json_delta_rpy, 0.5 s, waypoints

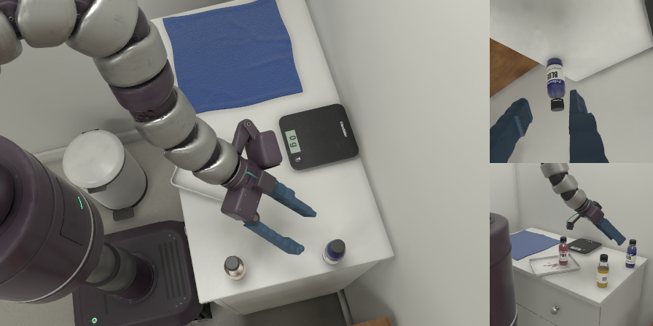R 612 -126 144, 61 -38 -70, 52 85 0, 62. Camera 500 -338 1041, 2 37 -93, 97 -22 -7

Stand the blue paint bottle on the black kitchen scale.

{"arm": {"position": {"x": 10.9, "y": -18.4, "z": -1.6}, "rotation": {"roll": 0.0, "pitch": -0.7, "yaw": 0.4}}}
